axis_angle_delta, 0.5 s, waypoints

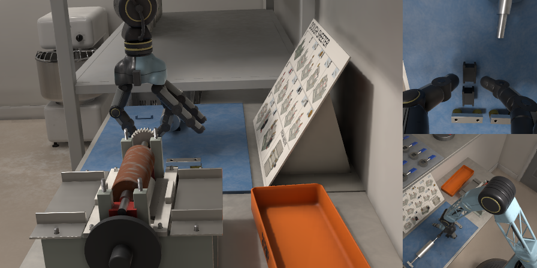R 608 124 62, 1 0 -100, 100 8 1, 34, tips 0 -30 176, 30 124 157, 0 28 178, -30 123 159. Camera 892 -1083 503, -12 93 -35, 99 12 -4

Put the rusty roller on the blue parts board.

position: 0.0 0.1 2.9; rotation: 0.83 0.53 -0.17 0.5; thumb: 0.0 0.0 0.0; index: 0.0 0.0 0.0; middle: 0.0 0.0 0.0; ring: 0.0 0.2 -0.2
